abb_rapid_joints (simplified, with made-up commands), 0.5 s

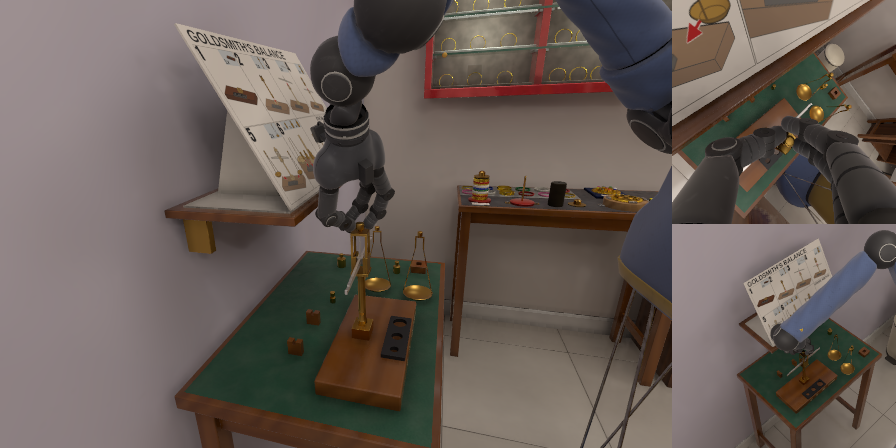R joints 137 -9 -131 99 -74 41 -46, 690 20 261, 3 -50 -87, -76 -58 30, 0, tips 0 -9 175, 15 6 177, -15 22 178. Torso joints 607. Base. Camera 616 604 462, 17 -93 -33, -99 -16 -4
MoveAbsJ [137.1,-8.8,-131.1,99.3,-73.6,40.8,-46.3], v10, fine, tool0;
g_MoveTo 0.1;
Set_thumb [0.0,-8.5,175.0];
Set_index [15.2,5.7,176.6];
Set_middle [-15.2,22.4,177.6];
Set_torso [606.6];
Set_base [0.0,0.0,0.0];

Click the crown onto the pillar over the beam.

MoveAbsJ [137.6,-8.3,-130.5,100.3,-73.5,40.0,-45.4], v20, fine, tool0;
g_MoveTo 0.0;
Set_thumb [0.0,-4.0,172.7];
Set_index [15.2,3.7,175.6];
Set_middle [-15.2,14.9,175.9];
Set_base [0.0,0.1,0.0];
